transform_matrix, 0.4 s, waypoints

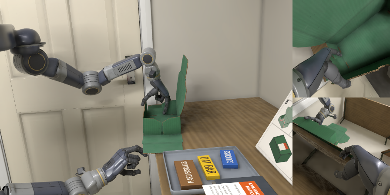R 463 17 766, 84 37 -40, 35 19 92, 50, tips 15 14 124, 24 79 125, 6 79 125, -10 40 66, -21 39 59. L 545 340 861, -43 13 -90, -90 -5 42, 96, tips 16 9 122, 23 -98 126, 6 -107 125, -10 -40 66, -21 -39 60. Base. Camera 472 -860 1247, 3 96 -27, 100 -5 -6
right matrix: -0.411 0.353 0.841 0.463 0.911 0.186 0.367 0.017 -0.027 0.917 -0.398 0.766; gripper: 0.050; thumb: 0.015 0.014 0.124; index: 0.024 0.079 0.125; middle: 0.006 0.079 0.125; ring: -0.010 0.040 0.066; little: -0.021 0.039 0.059
left matrix: -0.012 -0.904 -0.426 0.545 -0.990 -0.048 0.129 0.340 -0.138 0.424 -0.895 0.861; gripper: 0.096; thumb: 0.016 0.009 0.122; index: 0.023 -0.098 0.126; middle: 0.006 -0.107 0.125; ring: -0.010 -0.040 0.066; little: -0.021 -0.039 0.060
base: 0.000 0.000 0.000

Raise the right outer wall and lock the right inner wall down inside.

right matrix: -0.375 0.469 0.800 0.478 0.927 0.187 0.325 0.020 0.002 0.863 -0.505 0.807; gripper: 0.051; thumb: 0.015 0.015 0.124; middle: 0.006 0.080 0.125
left matrix: -0.030 -0.885 -0.465 0.542 -0.989 -0.042 0.145 0.339 -0.148 0.464 -0.873 0.849; thumb: 0.016 0.008 0.123; index: 0.019 -0.098 0.126; middle: 0.008 -0.114 0.125
